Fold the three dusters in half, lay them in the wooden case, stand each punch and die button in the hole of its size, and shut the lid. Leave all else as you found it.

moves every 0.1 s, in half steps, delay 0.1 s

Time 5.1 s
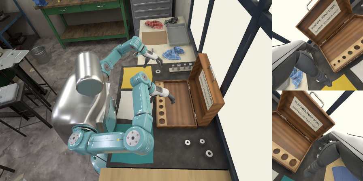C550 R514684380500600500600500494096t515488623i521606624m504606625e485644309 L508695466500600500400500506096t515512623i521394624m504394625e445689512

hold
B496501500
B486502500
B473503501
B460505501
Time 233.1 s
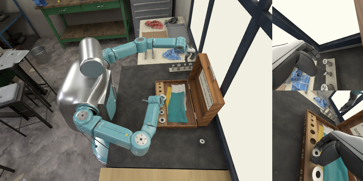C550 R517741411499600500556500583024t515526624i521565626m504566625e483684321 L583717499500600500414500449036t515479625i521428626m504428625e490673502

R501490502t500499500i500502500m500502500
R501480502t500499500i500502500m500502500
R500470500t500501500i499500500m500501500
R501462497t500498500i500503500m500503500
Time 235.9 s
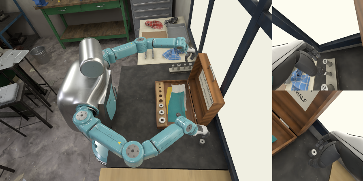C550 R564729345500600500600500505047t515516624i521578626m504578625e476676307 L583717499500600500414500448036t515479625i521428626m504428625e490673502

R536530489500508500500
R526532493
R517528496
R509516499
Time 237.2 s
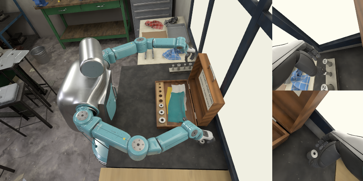C550 R572740343500600500600500498045t515516624i521577626m504578625e480682315 L583717499500600500414500449036t515479625i521428626m504428625e490673502

R500512500
hold
hold
R500500500t500503500i500497500m500497500
Rt500505500i500495500m500495500
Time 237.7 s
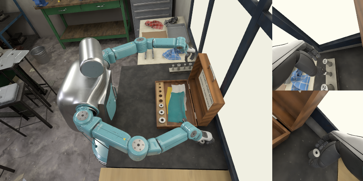C550 R571743343501600500600499498045t515517624i521577626m504577625e480683315 L583717499500600500414500449036t515479625i521428626m504428625e490673502

Ri500494500m500495500
Rt500504500i500494500m500495500
Rt500504500i500494500m500495500
Rt500504500i500494500m500495500
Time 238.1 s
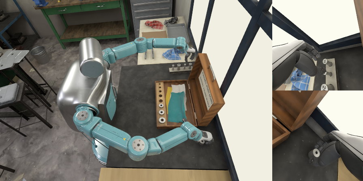C550 R572743343501600500600499498033t515522624i521570626m504571625e480683315 L583717499500600500414500449036t515479625i521428626m504428625e490673502

Rt500504500i500494500m500495500
Rt500504500i500494500m500495500
Rt500505500i500499500m500495500
Rt500501500m500495500
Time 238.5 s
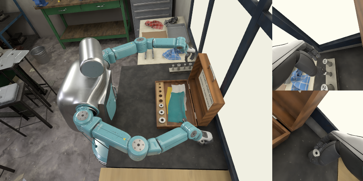C550 R572743343501600500600499498023t515526625i521564626m504565625e480683315 L583717499500600500414500449036t515479625i521428626m504428625e490673502

Rt500501500i500498499m500499500
Rt500507498i500492498m500499499
Rt501513497i500489497m500497498
Rt501515496i499489497m500496498
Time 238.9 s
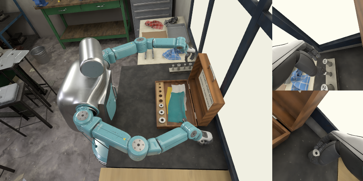C550 R572743343501600500600499498022t515526625i521563626m504564625e480683315 L583717499500600500414500449036t515479625i521428626m504428625e490673502

Rt501512497i499491498m500497499
hold
hold
hold
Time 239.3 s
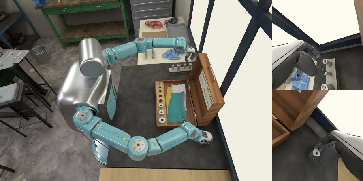C550 R571743343501600500600499498021t515527624i521563626m504563625e480683315 L583717499500600500414500449036t515479625i521428626m504428625e490673502

R500488500
R500474500
R500456500
R496448501500498500500
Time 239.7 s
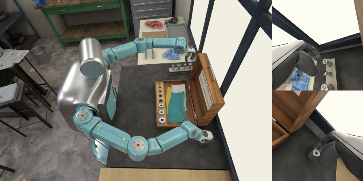C550 R571740343501600500600499498021t514527624i521563626m504563625e480682315 L583717499500600500414500449036t515479625i521428626m504428625e490673502

R487448506500492500500t502513497i500490497m500496499
R474458512501486502500t503515496i500489496m500496498
R458466523501482502500t503516496i499488496m500495498
R441472534498478501500
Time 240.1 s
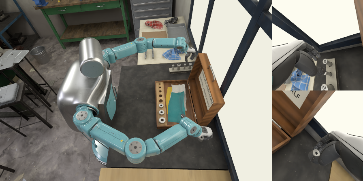C550 R568730344500600500600500505020t515527624i522562626m504563625e479677311 L583717499500600500414500449036t515479625i521428626m504428625e490673502

R432476542498476501500
R430482546501478502500t502517495
R437490550501478502500
R446494552501478502500
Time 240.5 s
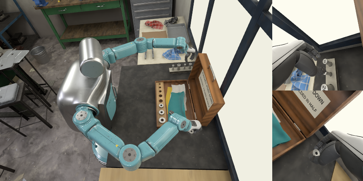C550 R554725353500600500598500521020t515527624i521562626m504563625e473675303 L583717499500600500414500449036t515479625i521428626m504428625e490673502

R454498554501478502500
R458498556500478500500e500494500
R461500561500478500500e508492509
R463498565501478502500
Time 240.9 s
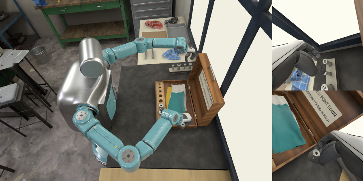C550 R544725365500600500593500537020t515527624i521563626m504563625e472674301 L583717499500600500414500448036t515479625i521428626m504428625e490673502

R465498568501478502500
R467498570500480500500
R467498570500480500500
R467500570501478502500
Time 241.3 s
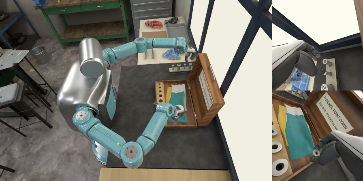C550 R537725379500600500586500550020t515527624i521563626m504563625e475674305 L583717499500600500414500448036t515479625i521428626m504428625e490673502

R468500568501478502500
R468500568500480500500
R468500571500484500500
R466500577500486500500
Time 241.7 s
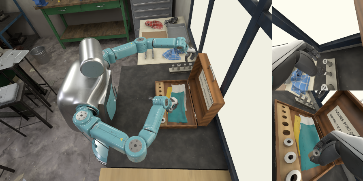C550 R530725394500600500578500563020t515527624i521563626m504563625e479674311 L583717499500600500414500448036t515479625i521428626m504428625e490673502

R466502580500486500500
R466504580500486500500
R470506575500486500500
R473506568502486499500
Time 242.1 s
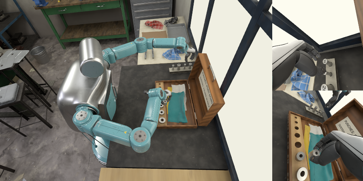C550 R523726411500600499571501571020t515527624i521563626m504563625e484675322 L583717499500600500414500448036t515479625i521428626m504428625e490673502

R478508557502488499500
R483512547500488500500
R489524531
R493538519
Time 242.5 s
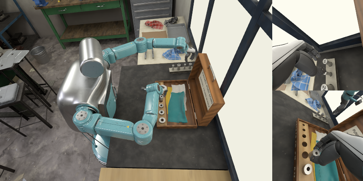C550 R518728422500600499564501577020t515527624i521563626m504563625e487676331 L583717499500600500414500448036t515479625i521428626m504428625e490673502

R497540509
R499532506
R499518503
hold
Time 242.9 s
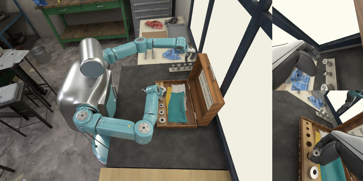C550 R518736424500600499564500577020t515527624i521563626m504563625e487681334 L583717499500600500414500449036t515479625i521428626m504428625e490673502

hold
hold
R497500499503500501500
R496500498506500498500
hold
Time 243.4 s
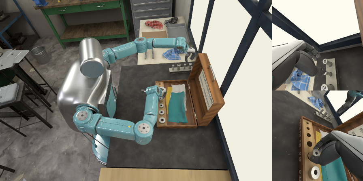C550 R517736424500600501564499577020t515527624i521563626m504563625e487681333 L583717499500600500414500449036t515479625i521428626m504428625e490673502

R499500498503500498500
R500502500
R500504500
R500506500
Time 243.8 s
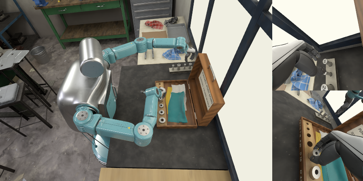C550 R517737424501600503564497577020t515527624i521563626m504563625e487683332 L583717499500600500414500448036t515479625i521428626m504428625e490673502

R500506500
R500506500
R500506500
R500506500
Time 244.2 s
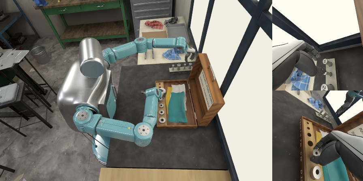C550 R517738424501600503564497577020t515527624i521563626m504563625e487683332 L583717499500600500414500448036t515479625i521428626m504428625e490673502

R500508500
R500508500
R497506499
R497504499
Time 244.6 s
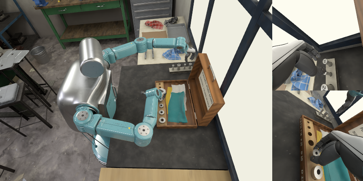C550 R517739424501600503564497577020t515528624i521563626m504563625e486684332 L583717499500600500414500449036t515479625i521428626m504428625e490673502

R499506498t501516496m501496499
R500506500
R500506500
R499504498
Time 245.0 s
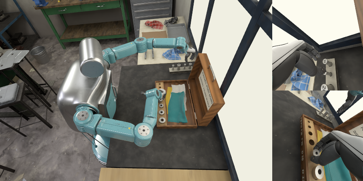C550 R517741424501600503564497577020t514528624i521563626m504563625e486685332 L583717499500600500414500449036t515479625i521428626m504428625e490673502

R499502498
hold
hold
R501500502t502508498i500494498m500497499
R502500503t500499500i500499500m500499500
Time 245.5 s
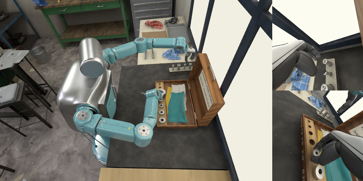C550 R517741424501600503564497577020t514528624i521563626m504564625e486685332 L583717499500600500414500449036t515479625i521428626m504428625e490673502

R502496503i500501500m500501500
R501490502t500499500i500502500m500502500
R501480502t500499500i500503500m500503500
R502470499t500501500i499500500m500501500
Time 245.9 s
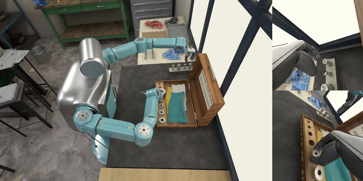C550 R518740424501600503564497577024t514525625i521565626m504565626e486685333 L583717499500600500414500449036t515479625i521428626m504428625e490673502

R501460497t500496500i500506500m500505500
R502454492t501491500i500511500m500510500
R502452477498502501500t501488500i500513500m500513500
R500456457497502502500t501492500
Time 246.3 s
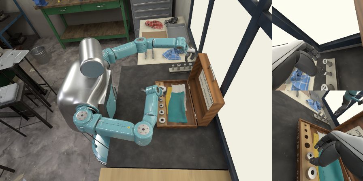C550 R518731423501600503564497577038t514520625i521573626m504573626e487680332 L583717499500600500414500449036t515479625i521428626m504428625e490673502

R499462436497502502500
R499466422497502502500
R499472417497504502500
R497478418
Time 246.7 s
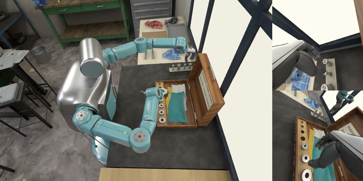C550 R518723409500600501566500575050t515514625i521579626m504580626e484675321 L583717499500600500414500449036t515479625i521428626m504428625e490673502

R495482422498502501500
R496484424498502501500
R496486424500504500500
R496490424
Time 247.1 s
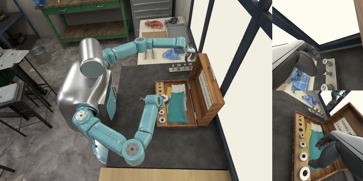C550 R517719392500600500567500574050t515514625i521579626m504580626e477672307 L583717499500600500414500449036t515479625i521428626m504428625e490673502

R496492431498502501500e458488451
R497494440498502501500
R497496454
R498500468
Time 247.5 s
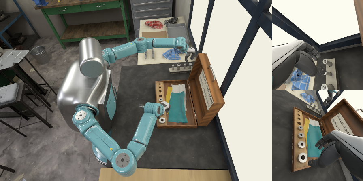C550 R516718379500600500569500573050t515514625i521579626m504580626e468670297 L583717499500600500414500448036t515479625i521428626m504428625e490673502

R501500483
hold
hold
hold
L504504502500498500500t500501500i500499500m500499500
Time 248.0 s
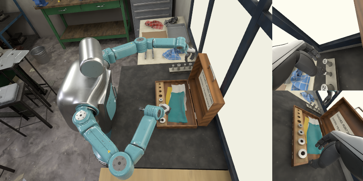C550 R516718375499600500569501573050t515514625i521579626m504580626e465671294 L583717499500600500414500449036t515479625i521428626m504428625e490673502

L508508505500496500500
L512514507500496500500
L514518510500494500500
L517522511500492500500
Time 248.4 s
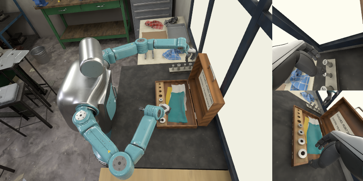C550 R516718375499600500569501573050t515514625i521579626m504580626e465671294 L584719500500600500416500446037t515479625i521427626m504427625e491673499

L517526511500492500500
L512528507499492498500
L508530505499494498500
L505530504500496500500
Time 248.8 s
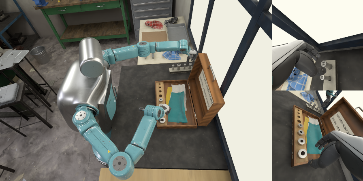C550 R516718375499600500569501573050t515514625i521579626m504580626e465671294 L587725502500600499419500441037t515479625i521427626m504427625e494675492

L506530501
L503530501
L501528502e502512489
L501520502e501510494
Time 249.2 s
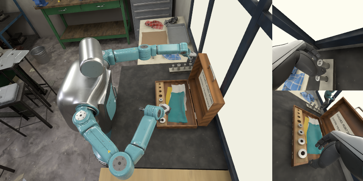C550 R516718375499600500569501573050t515514625i521579626m504580626e465671294 L588731502500600499420500441037t515479625i521427626m504427625e495677485

L502512499e502506489
R499500498 L502506499e500502488
Le498500494
hold
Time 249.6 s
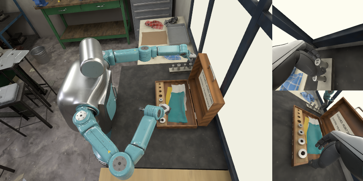C550 R516718375499600500569501573050t515514625i521579626m504580626e465671294 L588734502500600500419500441037t515479625i521427626m504427625e496679483

L500500500
hold
Lt500495500i500506500m500505500
hold
Lt500495500i500506500m500505500
Lt500495500i500506500m500506500
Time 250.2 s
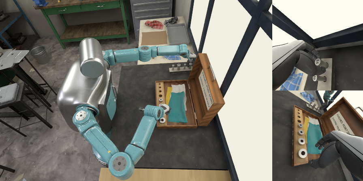C550 R516718375499600500569501573050t515514625i521579626m504580626e465671294 L588734503500600500420500441030t515476625i521431626m504430626e496679483

Lt500495500i500506500m500505500
Lt500495500i500506500m500506500
Lt500495500i500506500m500506500
Lt500496500i500507500m500506500
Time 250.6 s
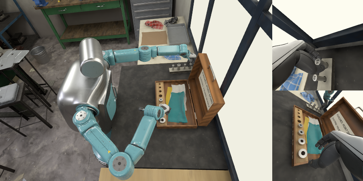C550 R516718375499600500569501573050t515514625i521579626m504580626e465671294 L588734503500600500420500441018t515471625i521438626m504437626e496679483

Lt500500499i500501500m500506500
Lt500498500i500503499m500501500
Lt501491498i500507498m500501499
Lt501485496i499510497m500502498
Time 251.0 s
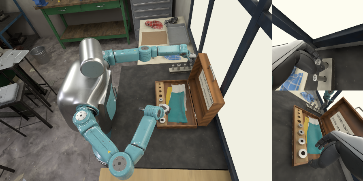C550 R516718375499600500569501573050t515514625i521579626m504580626e465671294 L588734503500600500420500441015t515471625i521441626m504442626e496679483

Lm500503498
Lt502486496i499510496m500504498
hold
Lt502486496m501505498
